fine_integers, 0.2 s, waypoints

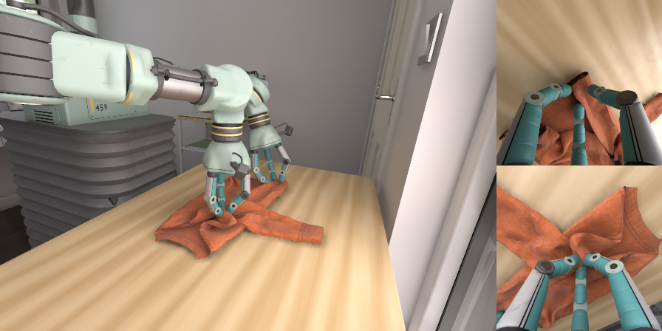R 516 -114 793, 0 0 -100, -98 -22 0, 4, tips 0 -7 146, 9 8 147, -8 8 147. L 557 113 793, 34 -3 -94, 93 -16 34, 30, tips 0 23 147, 20 -11 147, -20 -12 147. Base. Camera 725 -540 1050, -34 89 -32, 93 37 5
51614,-11352,79254,24487,-19622,31,393,0,-679,14579,852,767,14711,-831,816,14706,55691,11261,79272,21974,18548,3619,3023,0,2316,14678,1973,-1132,14664,-2018,-1192,14692,0,0,0

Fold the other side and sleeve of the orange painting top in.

51635,-11378,79232,24485,-19625,42,625,0,-1379,14679,1152,667,14711,-1231,616,14706,55700,11327,79627,21977,18703,3587,3543,0,2716,14678,2373,-1332,14664,-2318,-1392,14692,11,11,3
